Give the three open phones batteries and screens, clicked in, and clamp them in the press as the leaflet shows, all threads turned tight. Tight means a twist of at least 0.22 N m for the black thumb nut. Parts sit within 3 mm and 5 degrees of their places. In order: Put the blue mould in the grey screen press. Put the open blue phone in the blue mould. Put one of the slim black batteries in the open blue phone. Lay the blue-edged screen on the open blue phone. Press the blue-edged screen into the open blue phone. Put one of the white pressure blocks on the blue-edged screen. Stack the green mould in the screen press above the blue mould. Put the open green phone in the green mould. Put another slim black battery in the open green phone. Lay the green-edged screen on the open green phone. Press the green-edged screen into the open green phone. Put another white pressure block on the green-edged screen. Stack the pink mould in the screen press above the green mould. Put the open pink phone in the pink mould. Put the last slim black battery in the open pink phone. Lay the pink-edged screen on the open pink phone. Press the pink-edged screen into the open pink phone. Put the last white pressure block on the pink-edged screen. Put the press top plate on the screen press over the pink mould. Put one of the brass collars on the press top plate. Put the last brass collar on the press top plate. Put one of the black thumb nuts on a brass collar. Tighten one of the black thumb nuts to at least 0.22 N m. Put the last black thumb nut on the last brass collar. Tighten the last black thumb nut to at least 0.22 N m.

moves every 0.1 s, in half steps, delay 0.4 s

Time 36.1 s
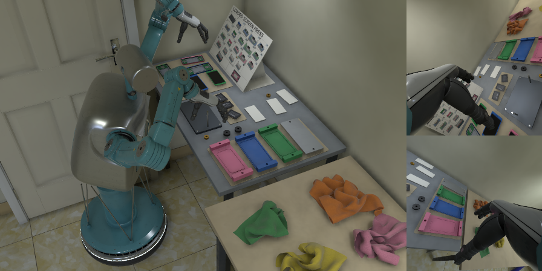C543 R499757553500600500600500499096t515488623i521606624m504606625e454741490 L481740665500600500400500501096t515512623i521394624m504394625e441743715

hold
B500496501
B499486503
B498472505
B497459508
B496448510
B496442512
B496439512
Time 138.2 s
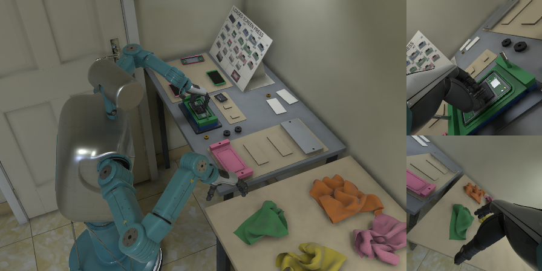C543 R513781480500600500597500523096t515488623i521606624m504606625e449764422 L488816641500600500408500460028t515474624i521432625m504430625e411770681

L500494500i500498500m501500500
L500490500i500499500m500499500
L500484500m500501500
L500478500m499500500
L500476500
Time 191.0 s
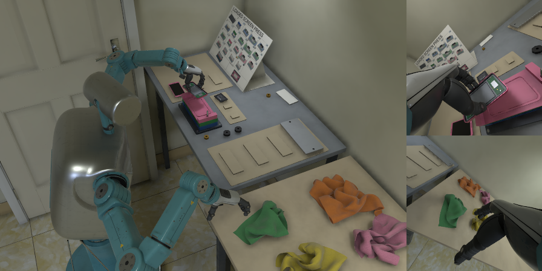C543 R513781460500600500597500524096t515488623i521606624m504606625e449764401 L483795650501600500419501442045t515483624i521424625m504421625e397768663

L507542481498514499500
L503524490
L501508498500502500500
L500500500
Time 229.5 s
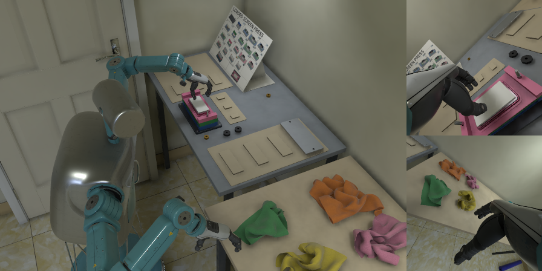C543 R506781431500600500600500504096t515488623i521606624m504606625e431764385 L491800645501600500408501461047t515485624i522422625m504422625e398769653

B544536500
B539533499
B532527499
B523519500
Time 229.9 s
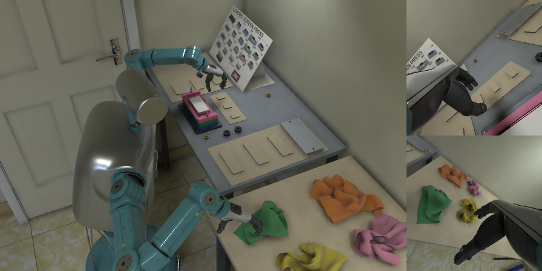C543 R524781447500600500600500504096t515488623i521606624m504606625e447764400 L510801661501600499408501461047t515485624i522422625m504422625e415769668

B512510500
hold
hold
hold
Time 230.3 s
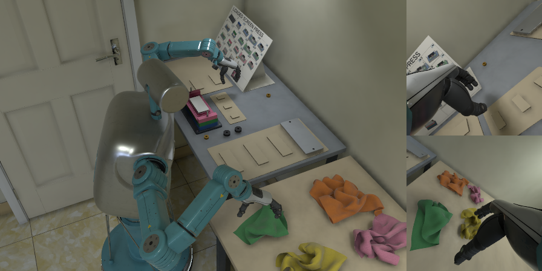C543 R540781461500600500600500504096t515488623i521606624m504606625e464764415 L526801676501600499408500462047t515485624i522422625m504422625e432769684

hold
hold
hold
L515502483t500502500i500498500m500498500
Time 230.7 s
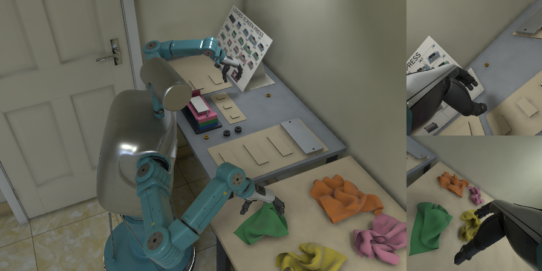C543 R541781462500600500600500504096t515488623i521606624m504606625e467764418 L527801676501600499408501462047t515485624i522422625m504422625e435769686

L533506465t500508500i500492500m500492500
L551512447t500513500i500487500m500487500
L562514437t500517500i500484500m500484500
L571514430t501517500i499486501m500483500
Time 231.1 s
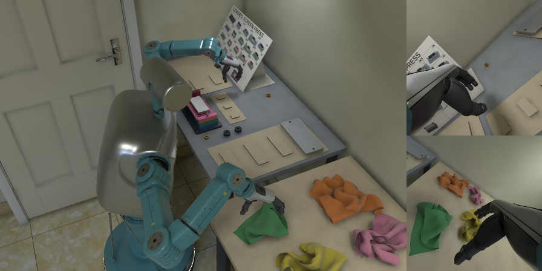C543 R541781462500600500600500504096t515488623i521606624m504606625e467764418 L527801676501600499408501461047t515485624i522422625m504422625e435769686

L572514427
L573514425t500505499i500494499
L573514425
L574516423e600506465
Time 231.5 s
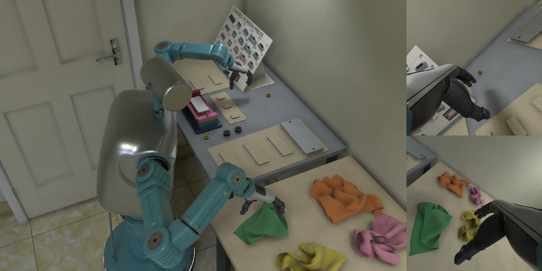C543 R541781462500600500600500504096t515488623i521606624m504606625e467764418 L539803665501600499408500462080t515501625i522406626m504406626e448770687

L574516423t500501500
L573514425
L573516425
L573514425502502501500
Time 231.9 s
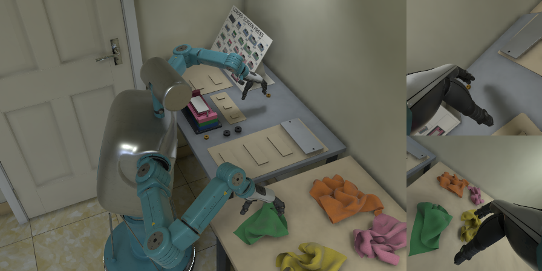C543 R541781462500600500600500504096t515488623i521606624m504606625e467764418 L556807647500600499408500461096t515509624i521397625m504397625e475773681

L573514425
L573514425e573500429
L571516424e566500426
L573514425e561500418
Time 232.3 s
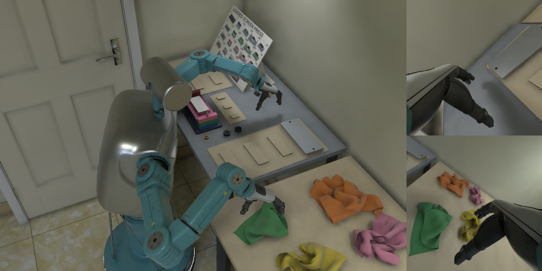C543 R541781462500600500600500504096t515488623i521606624m504606625e467763418 L570810633500600499408500461096t515509624i521397625m504397625e490774673

L573514425
L568512431
L559512440
L547508454
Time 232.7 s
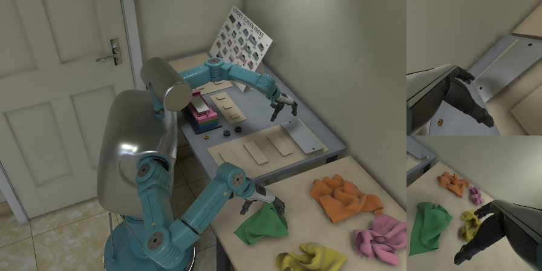C543 R541781462500600500600500504096t515488623i521606624m504606625e467764418 L588813615499600500407499462096t515509624i521397625m504397625e509775653

L533506470
L517502484
hold
hold
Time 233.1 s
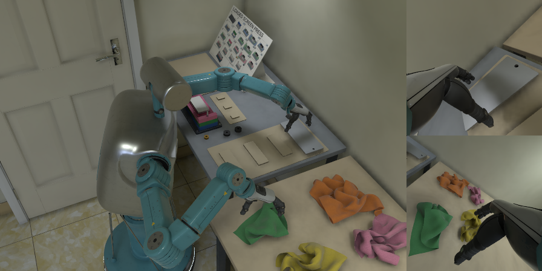C543 R541781462500600500600500504096t515488623i521606624m504606625e467763418 L599816603499600500407499462096t515509624i521397625m504397625e517775639

hold
hold
hold
hold
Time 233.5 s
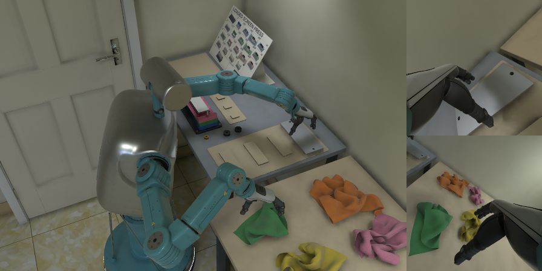C543 R541781462500600500600500504096t515488623i521606624m504606625e467763418 L602816600500600500407500462096t515509624i521397625m504397625e519775632

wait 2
L497518501
L497536501500498500500
L499542502
L500534500
L499520502
